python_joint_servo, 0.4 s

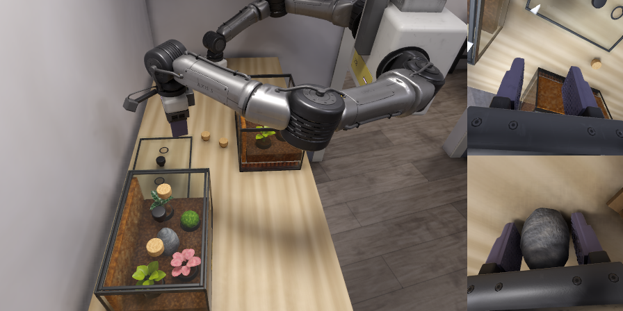R joints 87 41 -106 82 90 -71 -8, 596 -278 20, 1 0 -100, 76 -65 1, 59. L joints 102 41 -95 71 98 -96 -129, 631 322 247, 0 0 -100, 36 -93 0, 48. Torso joints 241. Base. Camera 459 935 739, 3 -72 -70, -100 -5 0
right.servo_j([1.521, 0.715, -1.856, 1.428, 1.573, -1.248, -0.145])
right.gripper.move(0.059)
left.servo_j([1.788, 0.718, -1.659, 1.243, 1.708, -1.674, -2.247])
left.gripper.move(0.048)
torso.move(0.241)
base.move(0.000, 0.000, 0.000)

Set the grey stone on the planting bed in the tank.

right.servo_j([1.520, 0.716, -1.856, 1.426, 1.572, -1.247, -0.147])
right.gripper.move(0.049)
base.move(0.000, 0.000, 0.001)
